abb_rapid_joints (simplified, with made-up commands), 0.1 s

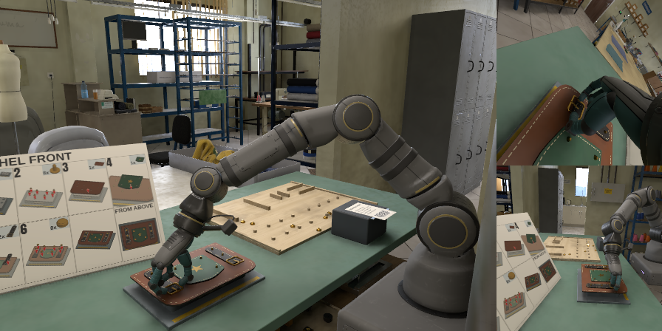R joints -20 38 27 87 18 35 -60, 408 398 39, 0 -2 -100, 7 100 -2, 16, tips 14 19 91, 15 57 92, 5 38 53. Torso joints 505. Base. Camera -171 746 450, 70 -67 -24, -69 -72 -1
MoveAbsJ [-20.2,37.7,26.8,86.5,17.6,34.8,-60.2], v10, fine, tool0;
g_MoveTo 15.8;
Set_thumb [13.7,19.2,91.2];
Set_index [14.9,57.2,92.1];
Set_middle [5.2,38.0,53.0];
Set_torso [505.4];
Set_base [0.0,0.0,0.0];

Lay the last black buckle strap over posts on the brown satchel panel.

MoveAbsJ [-20.1,37.7,26.8,86.6,17.6,34.8,-60.2], v10, fine, tool0;
g_MoveTo 17.3;
Set_thumb [13.8,17.7,91.2];
Set_index [14.8,58.2,92.1];
Set_middle [5.2,38.1,52.9];
